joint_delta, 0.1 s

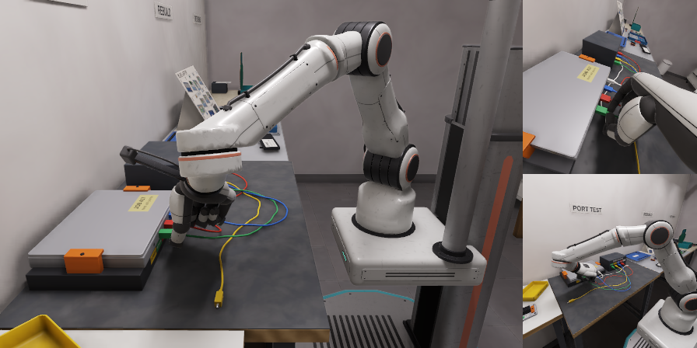R joints -46 29 84 -74 111 118, 567 279 36, 32 -8 -94, -8 -100 5, 0, tips 23 57 154, 26 78 157, 9 62 96, -14 59 85, -31 58 77. Torso joints 314. Base. Camera 404 935 417, 0 -94 -35, -100 0 0

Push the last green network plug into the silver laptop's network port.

R507513481490507487501t502503499i501496498m500500501r500500501l501499501 B500500500
